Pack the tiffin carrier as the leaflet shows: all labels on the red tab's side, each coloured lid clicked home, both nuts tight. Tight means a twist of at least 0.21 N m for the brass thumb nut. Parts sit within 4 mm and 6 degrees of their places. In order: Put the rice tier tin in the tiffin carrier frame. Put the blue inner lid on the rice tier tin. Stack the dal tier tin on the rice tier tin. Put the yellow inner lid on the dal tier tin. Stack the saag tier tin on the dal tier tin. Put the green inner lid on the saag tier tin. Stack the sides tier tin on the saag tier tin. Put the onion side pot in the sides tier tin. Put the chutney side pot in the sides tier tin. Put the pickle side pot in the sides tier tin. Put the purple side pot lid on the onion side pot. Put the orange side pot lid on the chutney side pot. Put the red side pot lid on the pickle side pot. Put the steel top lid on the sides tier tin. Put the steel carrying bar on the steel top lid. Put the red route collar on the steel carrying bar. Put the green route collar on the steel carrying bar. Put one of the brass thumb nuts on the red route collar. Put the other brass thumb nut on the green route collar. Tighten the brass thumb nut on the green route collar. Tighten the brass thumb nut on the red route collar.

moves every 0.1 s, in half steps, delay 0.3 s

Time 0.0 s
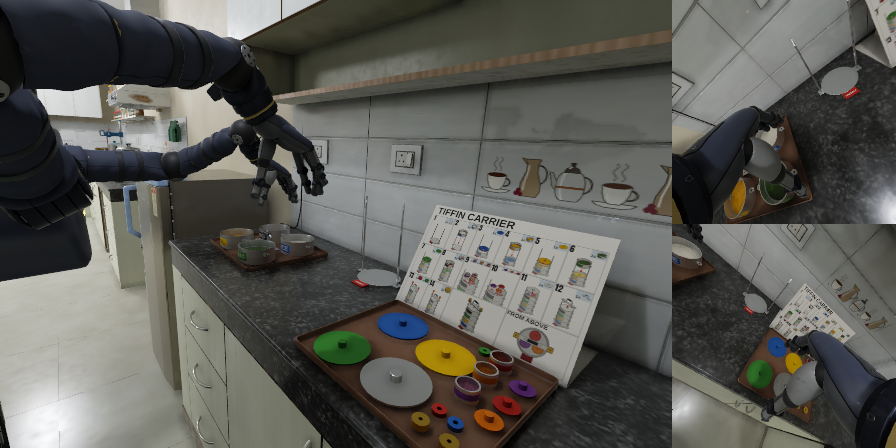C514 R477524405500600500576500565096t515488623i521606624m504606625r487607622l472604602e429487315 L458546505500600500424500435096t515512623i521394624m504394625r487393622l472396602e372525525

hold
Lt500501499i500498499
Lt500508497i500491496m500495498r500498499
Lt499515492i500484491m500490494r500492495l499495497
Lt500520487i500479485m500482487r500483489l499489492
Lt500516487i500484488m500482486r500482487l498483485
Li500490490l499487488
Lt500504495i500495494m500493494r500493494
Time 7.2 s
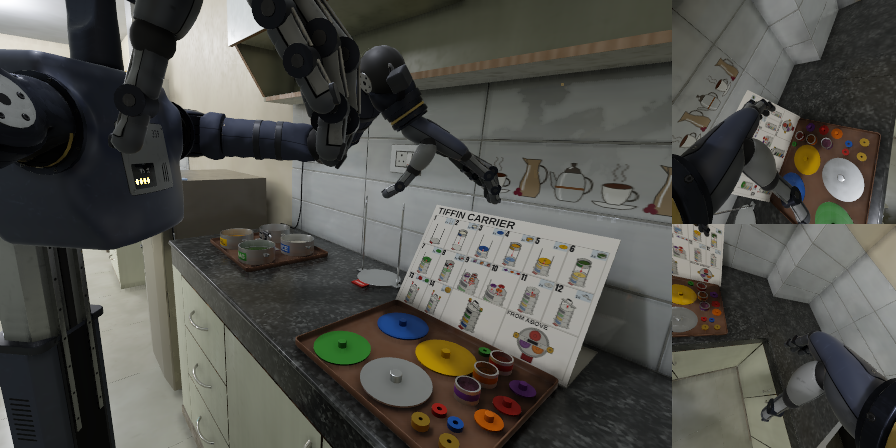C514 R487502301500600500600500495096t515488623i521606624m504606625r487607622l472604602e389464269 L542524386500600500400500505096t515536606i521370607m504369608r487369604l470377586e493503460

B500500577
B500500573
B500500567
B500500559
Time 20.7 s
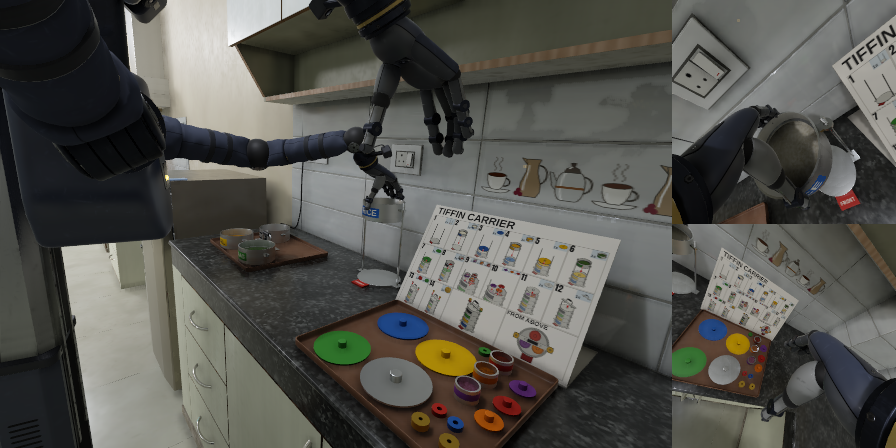C514 R523502361500600500590500544096t515488623i521606624m504606625r487607622l472604602e453464286 L539548506505600505420506440096t516524617i522384618m504385621r488387619l472392600e441513514

L499590498e495534491
L499590498e496538487
L498590499e498540484
L498584501e500536484
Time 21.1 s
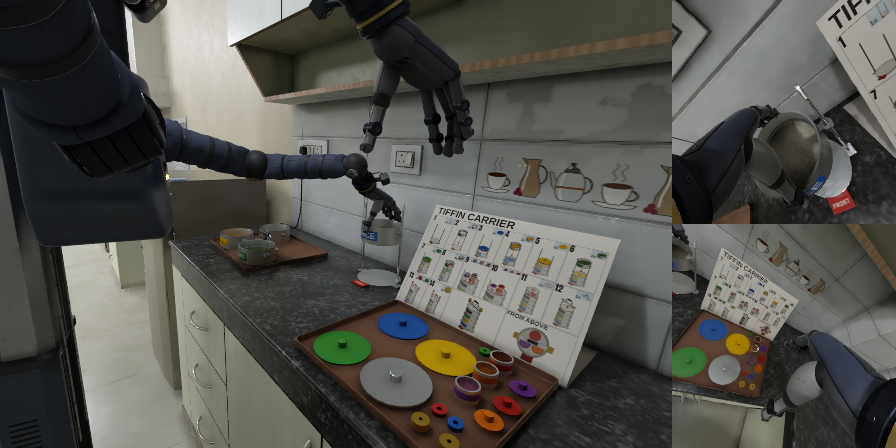C514 R523501361500600500590500544096t515488623i521606624m504606625r487607622l472604602e453464285 L539567506504600505420506440096t517524617i522384618m505385621r488388619l472392600e439521512

L498572501e500532484
L499556498e502524485
L500536500
L498522501
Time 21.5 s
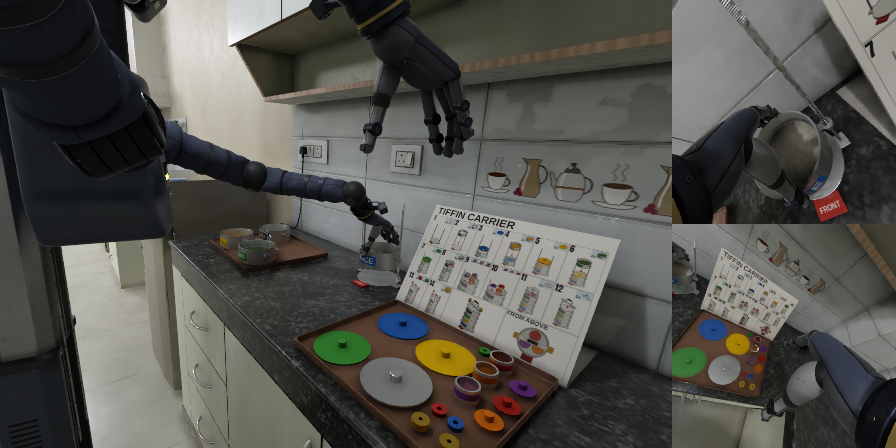C514 R523502361500600500590500544096t515488623i521606624m504606625r487607622l472604602e453464285 L539586506504600504420506440096t517524617i522384618m505385621r488388619l472392600e439529509

L498514499
L499512498
L500506500
hold
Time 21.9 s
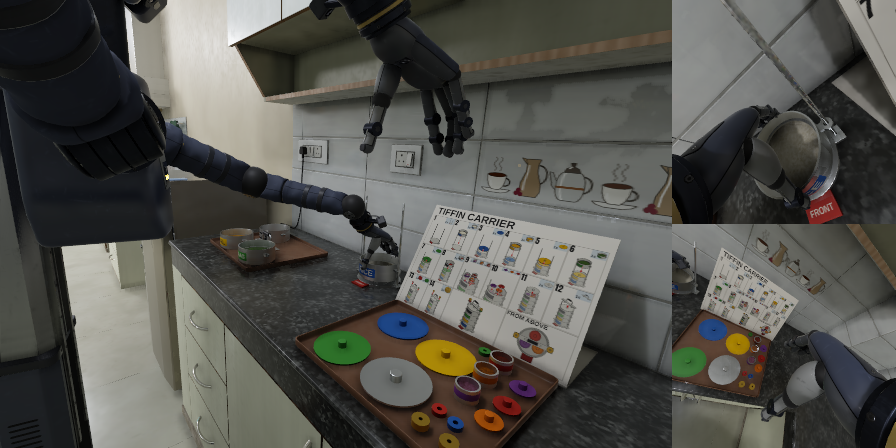C514 R523502361500600500590500544096t515488623i521606624m504606625r487607622l472604602e453464285 L539594506504600504420506440096t517524617i522384618m505385621r488388619l472392600e439533507

hold
L492500494
L485498490
L479498483
L474498480
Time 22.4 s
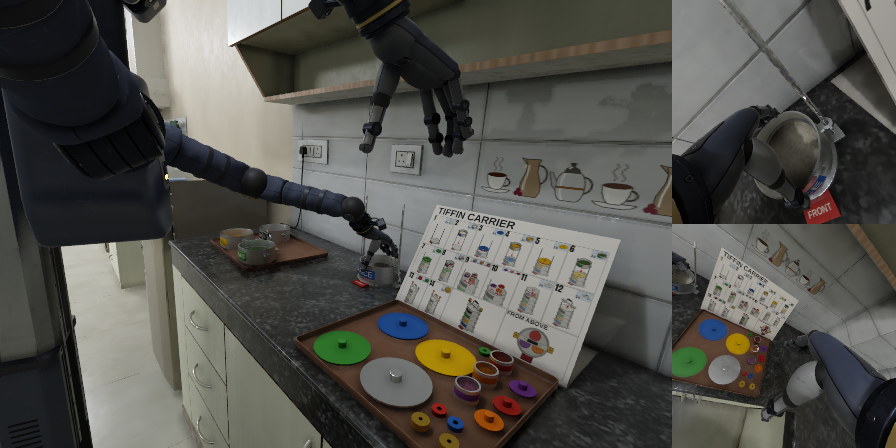C514 R522501360500600500590500544096t515488623i521606624m504606625r487607622l472604602e453464285 L539595506505600505420506440096t517524617i522384618m505385621r488387619l472392600e439534506

L476500480
L479500483
L486500487
hold
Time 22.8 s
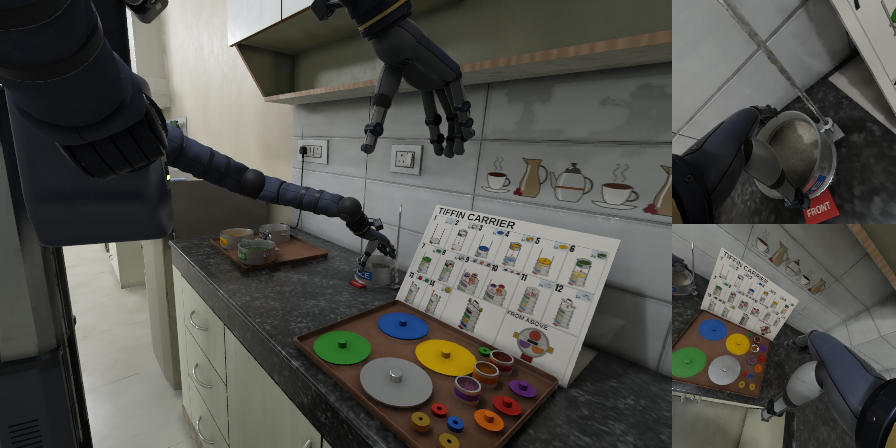C514 R523502361500600500590500544096t515488623i521606624m504606625r487607622l472604602e453464286 L536595504505600505420507440096t517524617i522383618m505384621r488387619l472392600e436535508

L497502497
hold
hold
Rm500499500
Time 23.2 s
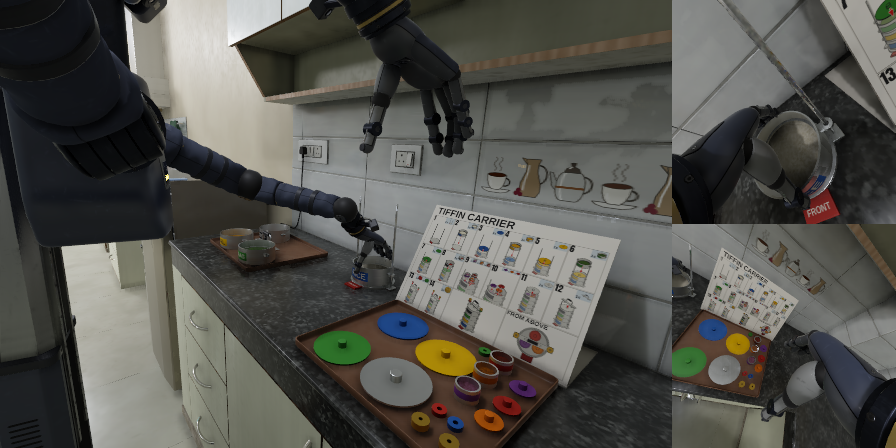C514 R523502361500600500590500544096t515488623i521606624m504606625r487607622l472604602e453464285 L534595502505600505420506440096t516524617i522383618m505384621r488387619l472392600e435536509

Ri498500500m500485500r500492501l500499501
Ri496500500m500453485r500462496l502480507
Ri495500500m501445465r502437471l505448498
Rm502459453r502448450l507438471
Ri498500500m502483465r502475452l505460452
Rr501496474l502487464
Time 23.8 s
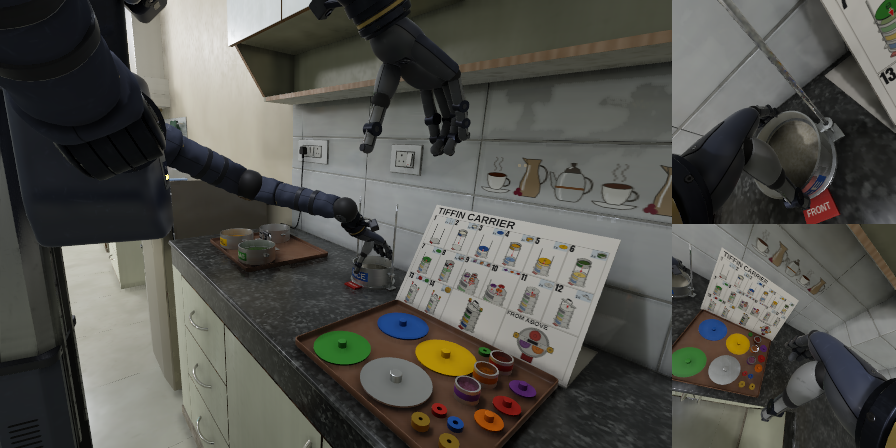C514 R523502361500600500590500544086t515488623i518605624m504571618r487579621l473591608e453464285 L534595502505600505420506440096t516524617i522383618m505384621r488387619l472392600e435536509

Rl500500483
Rl500501496
Rr500500499l500501497
R499500496
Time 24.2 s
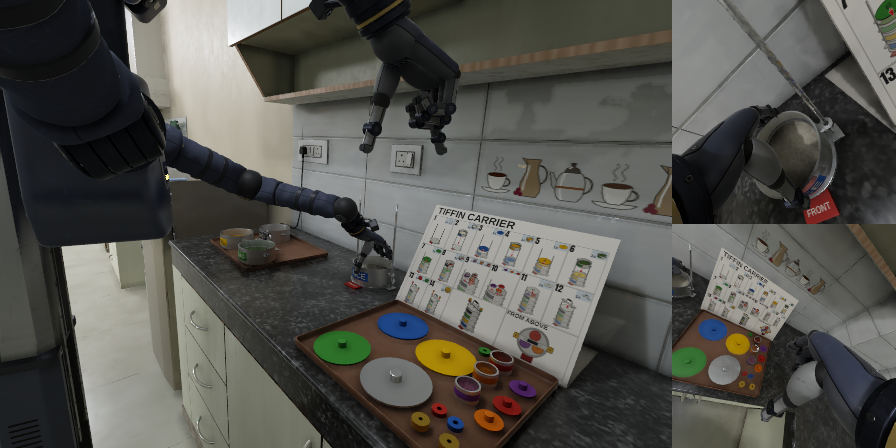C514 R523502361500600500590500544072t515488623i515605624m506543575r490540568l478538564e453464285 L534595502505600505420506440096t516524617i522383618m505384621r488387619l472392600e435536509

R502500491502504501500
R504502486504506501500e499520490
R505506482507508502500e500530485
R507506479509508502500e502536485
R510508476509510504500e504542484
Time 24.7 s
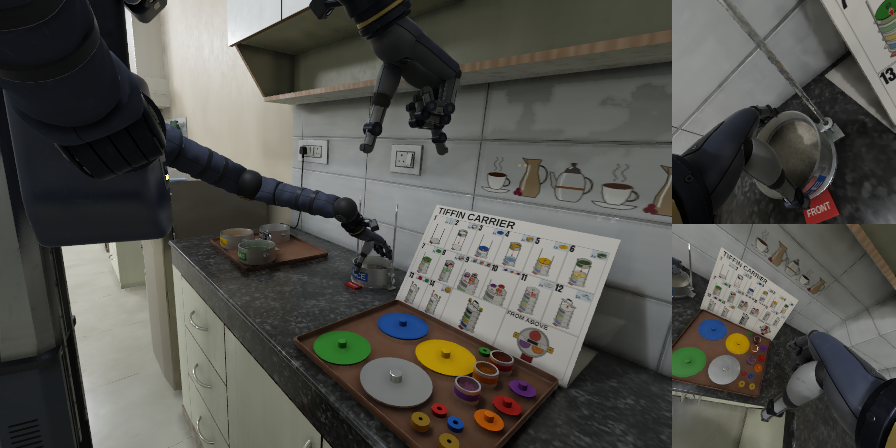C514 R523502360500600501590500543072t515488623i515606624m506543575r490540567l478539560e453465285 L534595502505600504420506440096t516524617i522383618m505384621r488387619l472392600e435536509

R511512478509510504500e508548485
R512516482512510505500e511552487
R513518486512510505500e518556491
R512520492510508506500e526560495
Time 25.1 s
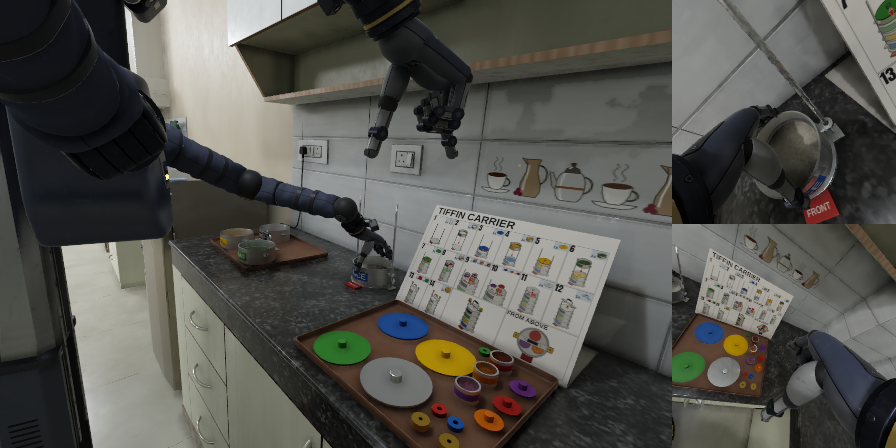C514 R525503356498600507593499537072t515488623i515606624m506543575r490540567l478539560e453473282 L534595502505600505420506440096t516524617i522383618m505384621r488387619l472392600e435536509

R515520502508506506500e534556501
R516520512508506508500e541554507
R516518520506504507500e547552512
R516514529504502505500e551542519
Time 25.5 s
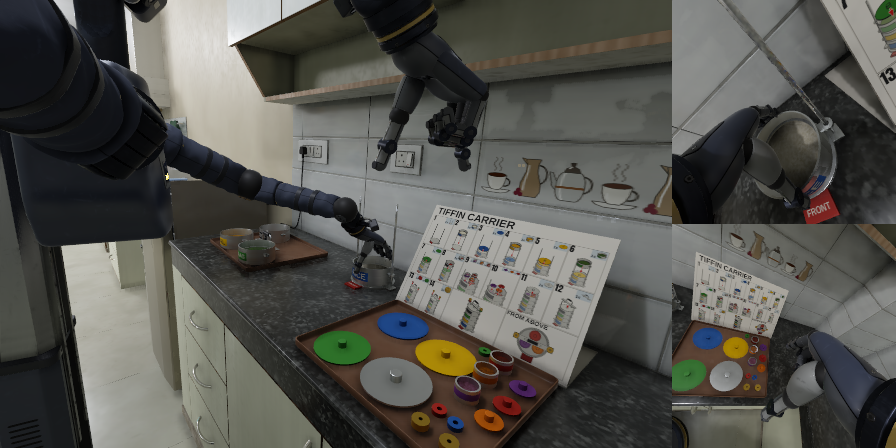C514 R527507353495599516595500530072t515488623i515606624m506543575r490540567l478539560e456484280 L534595502505600505420506440096t516524617i522383618m505384621r488387619l472392600e435536509

R517512537501500504500
R518506541499498502500e558528529
R515498546496498501500e557514534 Le500498500
R513492546494498500500e555504539
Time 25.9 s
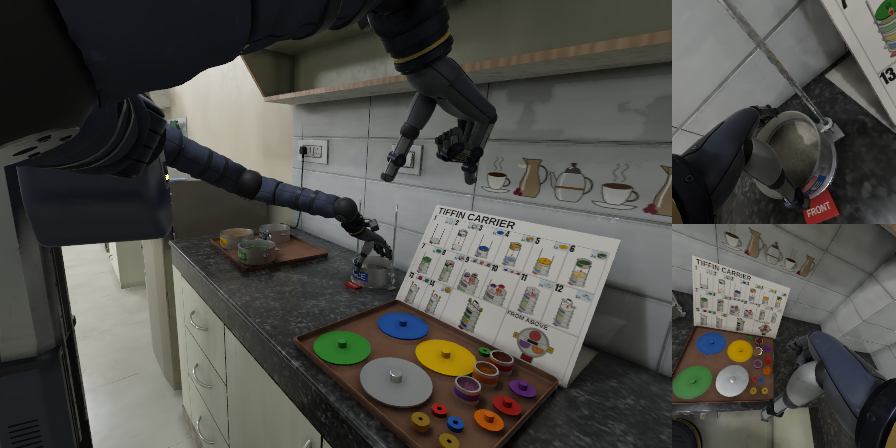C514 R531511358491597521596503528072t515488623i515606624m506543575r490540567l478539560e466495282 L534595502505600505420506440096t516524617i522383618m505384621r488387619l472392600e435536509

R512484549491498496500e557492540 Le501502502
R511482547488498495500e549482540
R509480539488500493500e539478535
R508478535488500493500e537476535
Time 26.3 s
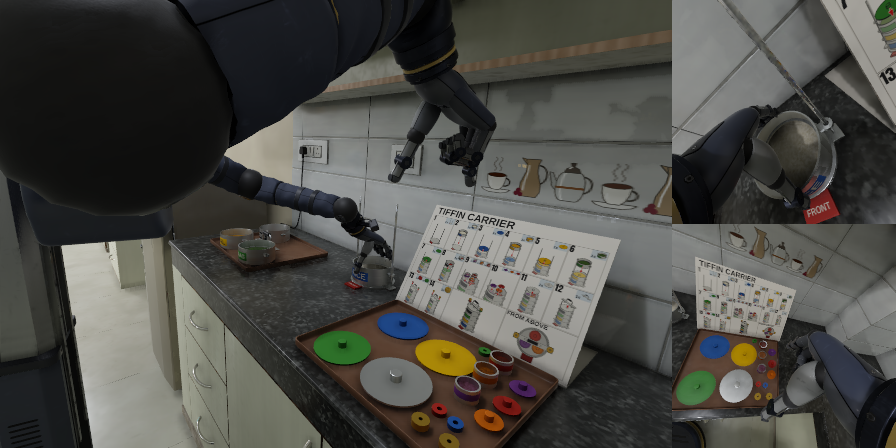C514 R534511366489598518596505529072t515488623i515606624m506543575r490540567l478539560e478499289 L533595502505600505420507440096t516524617i522383618m505384621r488387619l472392600e435535509

R508476529488500493500e529474529
R505478524490500493500e522470527
R503480520490502493500e516472520
R502482514492502494500
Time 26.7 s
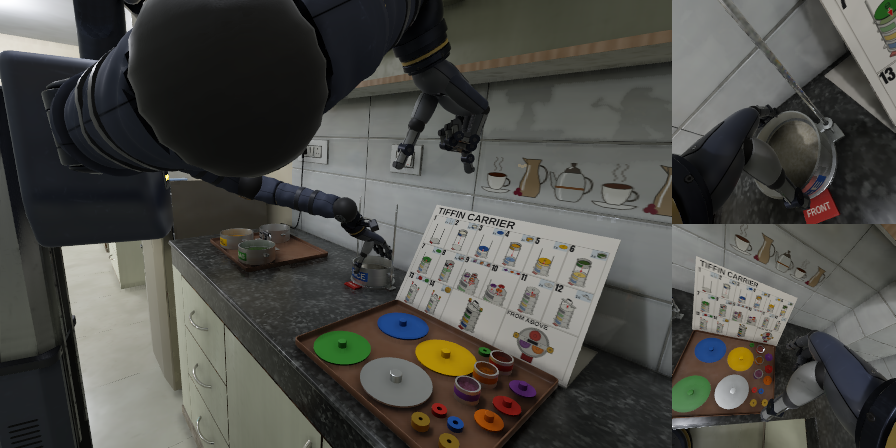C514 R537507375493599510596504529072t515488623i515606624m506543575r490540567l478539560e487494297 L533595501505600505420506440096t516524617i522383618m505384621r488387619l472392600e435535509

R503486510494502493500
R502490506
R499494502498500499500
hold
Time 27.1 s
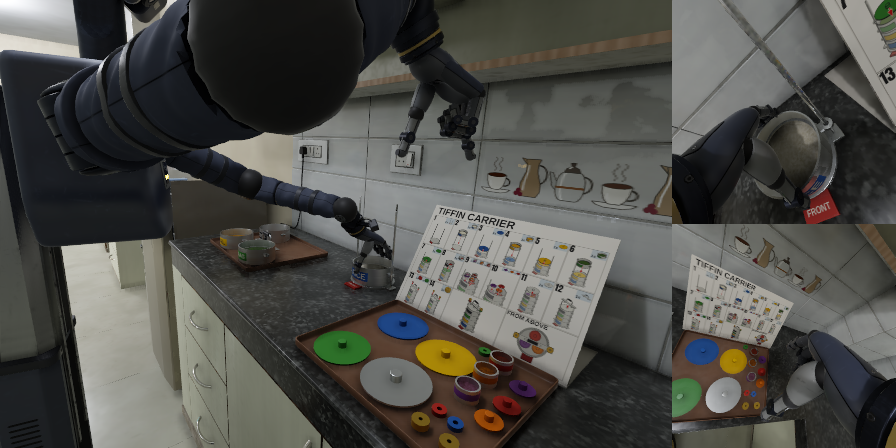C514 R538503379498600502596501528072t515488623i515606624m506543575r490540567l478539560e491489302 L533595501505600505420506440096t516524617i522383618m505384621r488387619l472392600e435535509

hold
R500500500
hold
R499506502t500507502i500493502 Lt500491504i498513505m500508502r502505502
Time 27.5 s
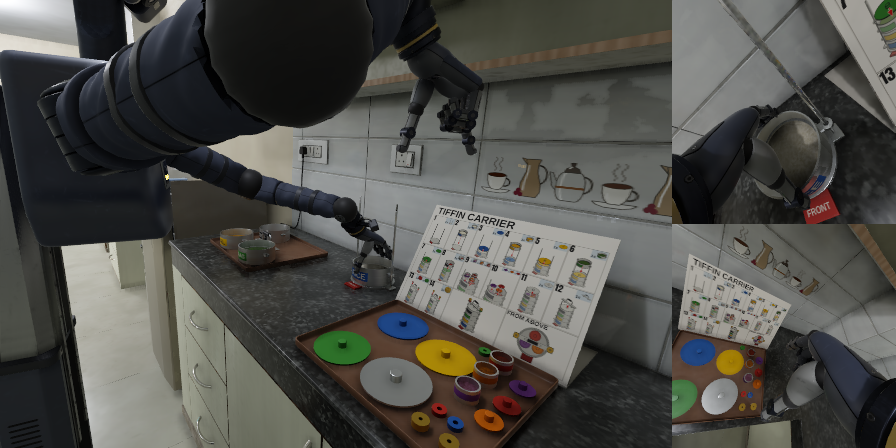C514 R539502380500600500596500528072t515488623i515606624m506543575r490540567l478539560e492488304 L533595501505600505420506440096t516524617i522383618m505384621r488387619l472392600e435535509

R500516508500496500500t500512501i500489501 Lt500499500i500501500m500501500r500501500
R502536520500490500500t500511501i500488501 L498500499t500501499i500499499m500499499r500499499l500499499
R503560534500486500500t500511500i500488500e502508501 L499500498t503503498i500498498m500498498r500498498l500497498
R504580545500486500500t500510500i500488500e508516506 Lt501505497i500498498m500498497r501497498l500496497
R504588551500486500500t500511500i500488500e514522513 Lt497506496i499495496m500493494r500491493l500491492
R504594553500486500500t500511500i500488500e518524520 L500492500t495510488i499489490m500488489r500481484l497484485
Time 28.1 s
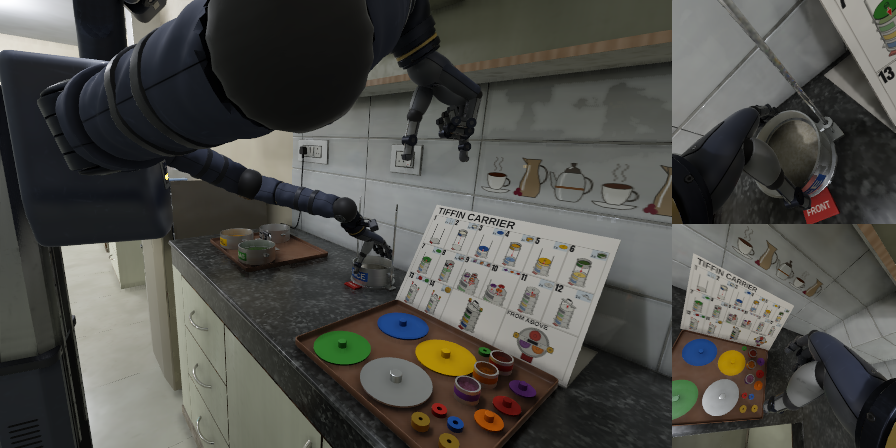C514 R539505382500600500595500531055t515499625i515594625m506543575r490540567l478539560e493489304 L533595501504600504420506440096t518525617i523381616m505382620r488385618l472392600e435535510

R504594553502488499500t500510500i500488500 L500478500i499492493r500487488
R505592555502488499500t500510500i500490500 L501452502t499504494m500495495r500494494
R504594553502488499500t500509500i500495500 L500428500t501501499
R504592553502488499500t500500499i500497500r500500499 L500408500t502500501
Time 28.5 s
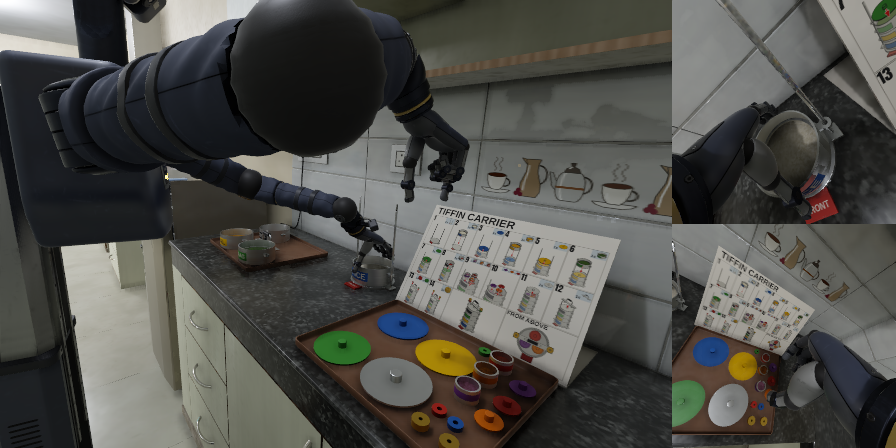C514 R540524392500600499591501541035t515511625i515579625m506543575r490540567l478539560e496493307 L533595501504600504420506440096t516533611i522374611m505374613r488375610l472384593e435535510

R504594553500488500500t501509498i501487497m500500498r500501498l501500498 L500396500e505452519
R504594553499488498500t500501500i500499500m500501500r500501500l501500500 L498392501e505448519
R504594553501488498500t501511499i501492498m500500499r500500499l501500499 L495394505e503452518
R504592553502488499500t499499501i499506501m500500501r500500501l500500501 L482402516501504502500e489458526
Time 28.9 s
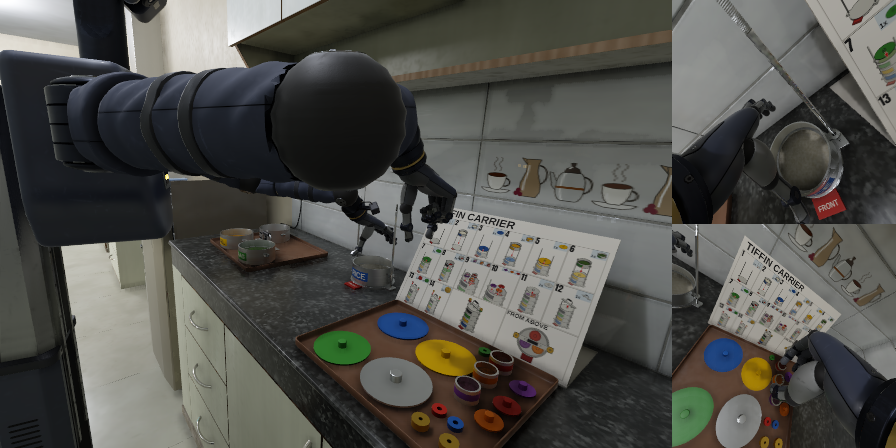C514 R541544404499600500587500549021t515521625i516570626m506543575r490540566l478539560e500500313 L533580501505600505420507440096t515537606i521370607m504369608r488369604l470376585e435530513

R506592552500488500500t499499501e518534549 L462412534499508502500e470462540
R505594555499488498500e517536551 L445424549498508501500e448466552
R505592555501488498500t500499500 L434438560498508501500
R504590553502488499500 L427446564498508501500
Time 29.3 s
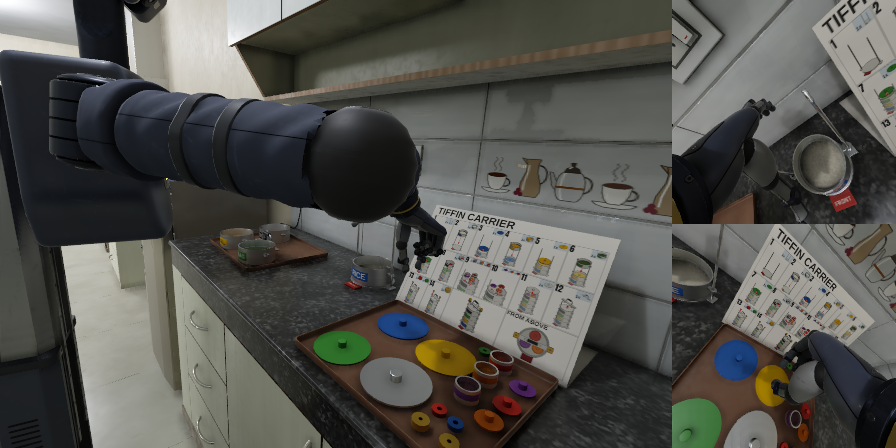C514 R542564415500600500582500557011t516528624i516563624m506543574r490540565l479539559e505507322 L532558502505600505420507441096t515536606i521370607m504369608r488369604l470376585e435520517

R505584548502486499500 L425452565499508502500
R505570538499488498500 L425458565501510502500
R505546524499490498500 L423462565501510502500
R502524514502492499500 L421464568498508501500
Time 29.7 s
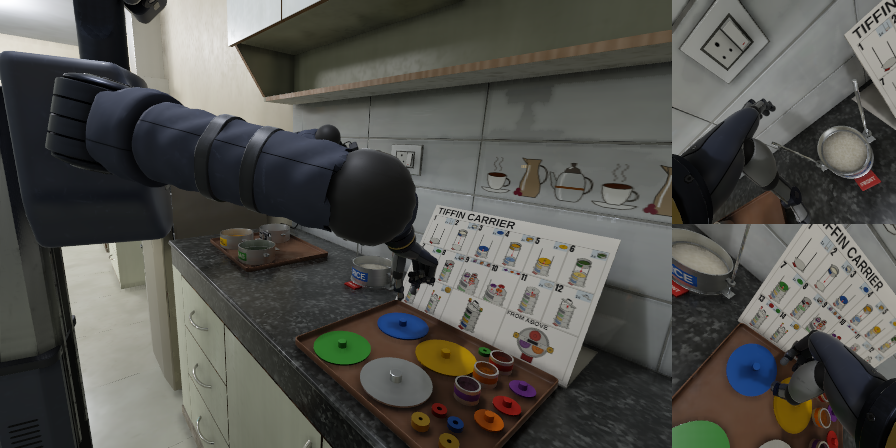C514 R543584427500600500577500564017t515525625i515569625m506543574r490540566l479539560e508516334 L518544514505600504416506446096t515536606i521370607m504369608r488369604l470376585e421514529

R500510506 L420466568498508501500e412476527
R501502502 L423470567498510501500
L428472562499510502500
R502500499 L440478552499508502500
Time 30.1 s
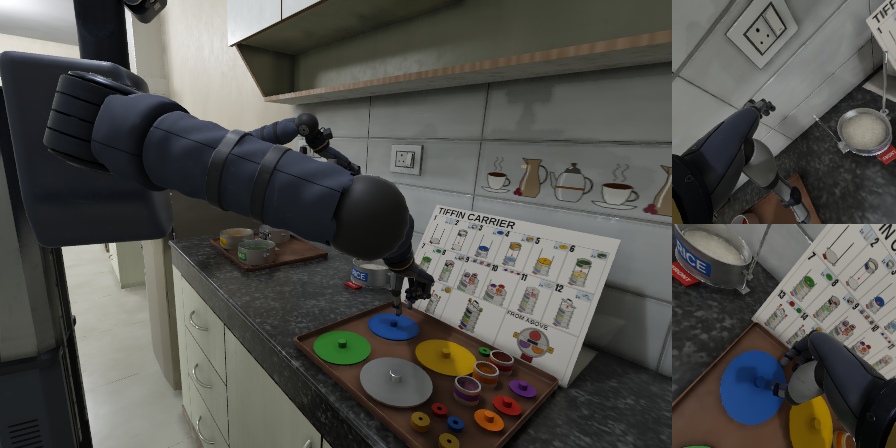C514 R544595433500600500571500570017t515525624i515569625m506543574r490540566l479539560e508522341 L502536528505600503413506451096t515536606i521370607m504369608r488369604l470376585e403511537

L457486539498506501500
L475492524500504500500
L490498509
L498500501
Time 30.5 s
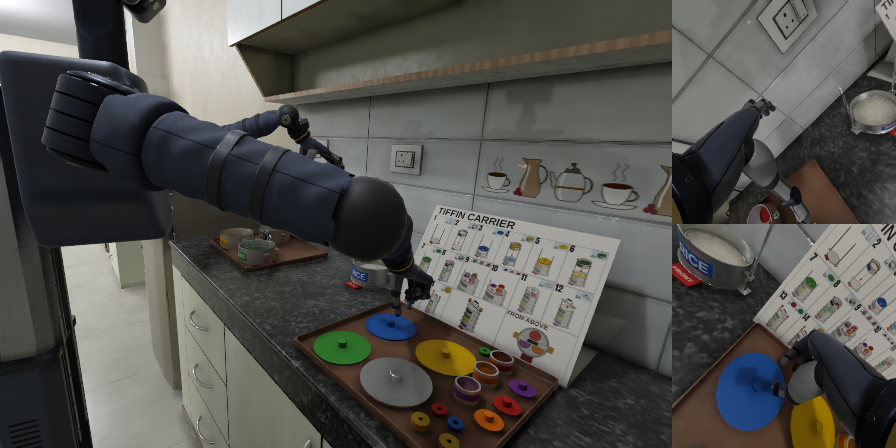C514 R544595433500600500571500570017t515525624i515569625m506543574r490540566l479539560e508522341 L487530541504600502410505457096t515536606i521370607m504369608r488369604l470376585e387507540

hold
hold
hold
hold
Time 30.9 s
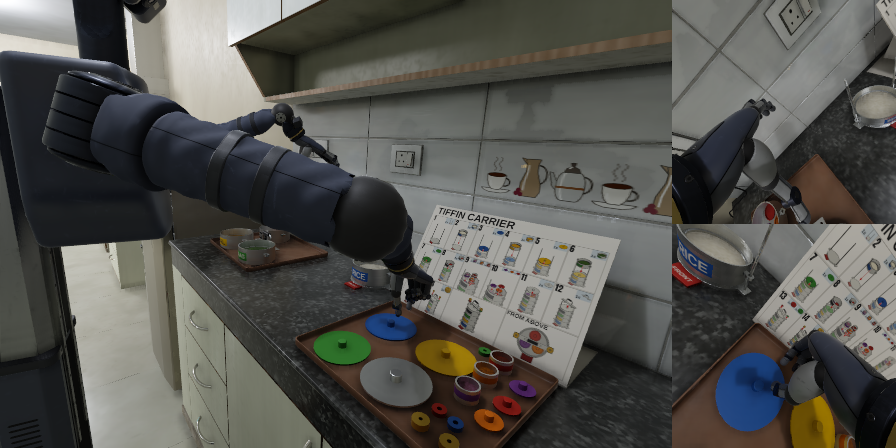C514 R544595433500600500571500570017t515525624i515569625m506543574r490540566l479539560e508522341 L484529545504600502409505459096t515536606i521370607m504369608r488369604l470376585e383506540

L500500500
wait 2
R484500496
R469500494e499496488
R465500493
R469498494
R481500497 L500500500
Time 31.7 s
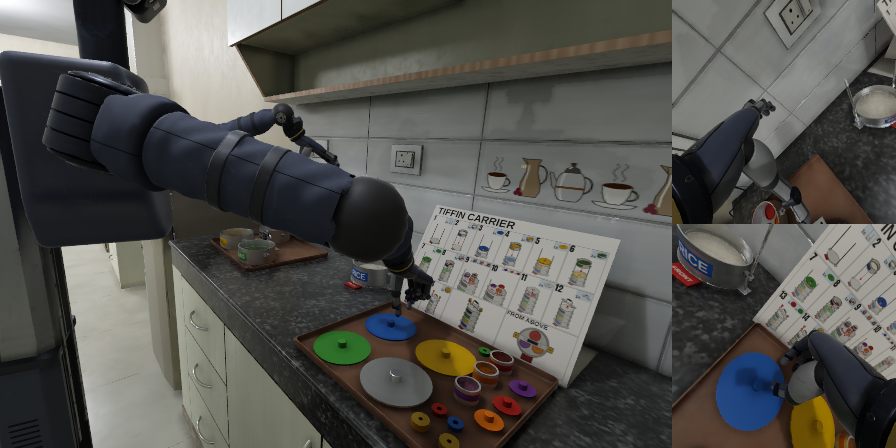C514 R543595433500600500571500570017t515525624i515569625m506543574r490540566l479539560e508522341 L484529545504600502409505459096t515536606i521370607m504369608r488369604l470376585e383506540

R491500498
hold
hold
hold
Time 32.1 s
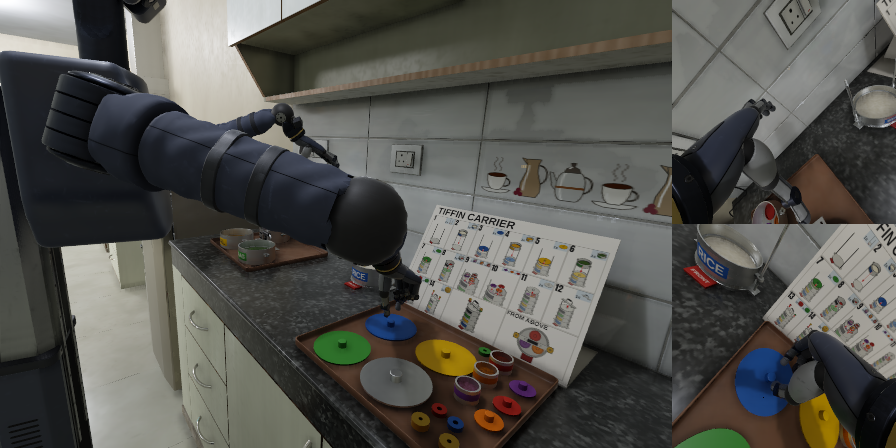C514 R537595432500600500571500570017t515525624i515569625m506543574r490540566l479539560e508522338 L484529545504600502409505459096t515536606i521370607m504369608r488369604l470376585e383507540

R498516499
R498530499
R498534499
R500526500
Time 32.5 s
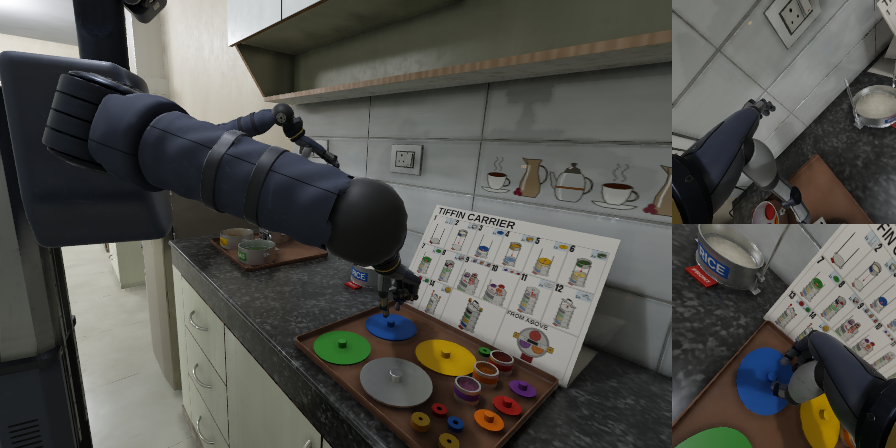C514 R537595432500600500571500570017t515525624i515569625m506543574r490540566l479539560e508522338 L484529545504600502409505459096t515536606i521370607m504369608r488369604l470376585e383507540

R500518500
R500508500
hold
hold
